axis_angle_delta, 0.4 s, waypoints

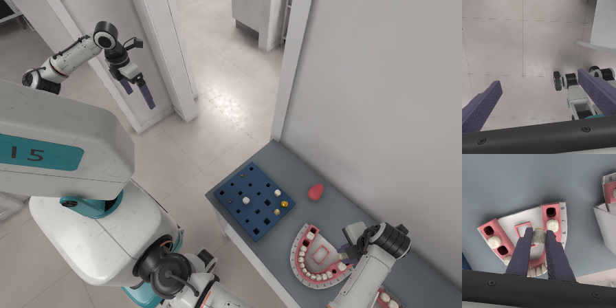R 404 -581 971, -1 1 -100, -59 -81 -1, 22. L 401 330 1145, 0 0 -100, 0 -100 0, 128. Base. Camera 131 -388 1786, 37 35 -86, 62 -78 -5

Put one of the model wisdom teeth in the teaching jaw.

right position: 1.2 -3.5 -1.0; rotation: -0.03 -0.03 1.00 15.2; gripper: 1.7
left position: 0.0 0.0 0.0
base: 0.0 0.0 0.0
